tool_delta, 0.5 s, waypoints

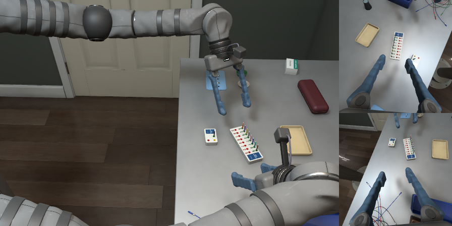R 188 674 471, -21 74 63, 95 0 32, 62. L 183 691 729, 25 82 -51, -94 9 -33, 62. Camera 779, -1 70 71, 100 1 0

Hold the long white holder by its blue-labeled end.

R500500500 L500501577498501502500
